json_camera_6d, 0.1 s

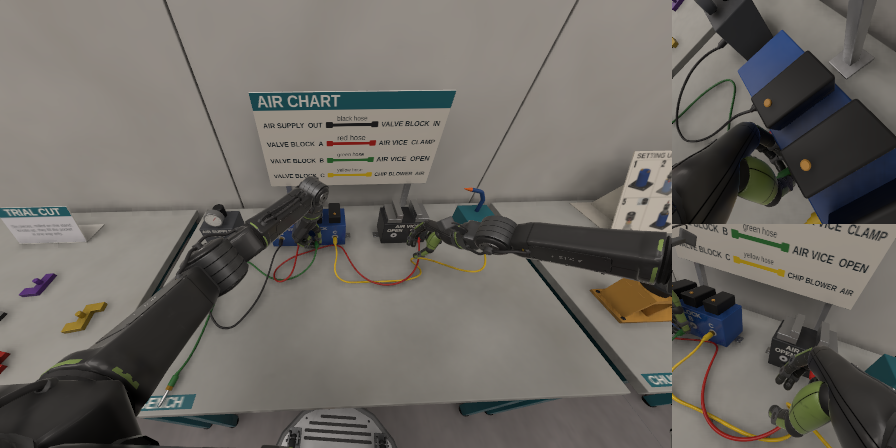R 229 71 652, -42 65 64, -3 -71 70, 28, tips 15 25 124, 24 68 125, 7 68 125, -10 40 66, -22 39 59. L -69 61 760, 43 63 65, 90 -33 -28, 8, tips 14 -35 124, 23 -58 126, 6 -58 126, -10 -43 56, -22 -42 51. Base. Camera 629, 0 -71 -70
{"right": {"position": [0.229, 0.071, 0.652], "rotation": [-0.908, -0.273, -0.316, -0.032, -0.710, 0.704], "gripper": 0.028, "thumb": [0.015, 0.025, 0.124], "index": [0.024, 0.068, 0.125], "middle": [0.007, 0.068, 0.125], "ring": [-0.010, 0.040, 0.066], "little": [-0.022, 0.039, 0.059]}, "left": {"position": [-0.069, 0.061, 0.760], "rotation": [-0.041, -0.705, 0.708, 0.901, -0.333, -0.280], "gripper": 0.008, "thumb": [0.014, -0.035, 0.124], "index": [0.023, -0.058, 0.126], "middle": [0.006, -0.058, 0.126], "ring": [-0.010, -0.043, 0.056], "little": [-0.022, -0.042, 0.051]}, "base": [0.000, 0.000, 0.000]}

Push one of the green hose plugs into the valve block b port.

{"right": {"position": [0.229, 0.071, 0.653], "rotation": [-0.909, -0.273, -0.315, -0.032, -0.709, 0.705], "gripper": 0.027, "thumb": [0.015, 0.025, 0.124], "index": [0.024, 0.068, 0.125], "middle": [0.007, 0.068, 0.126], "ring": [-0.010, 0.040, 0.066], "little": [-0.022, 0.039, 0.060]}, "left": {"position": [-0.068, 0.056, 0.764], "rotation": [-0.042, -0.708, 0.705, 0.900, -0.333, -0.280], "gripper": 0.000, "thumb": [0.019, -0.061, 0.112], "index": [0.021, -0.043, 0.120], "middle": [0.005, -0.044, 0.118], "ring": [-0.011, -0.043, 0.056], "little": [-0.022, -0.042, 0.051]}, "base": [0.000, 0.000, 0.000]}
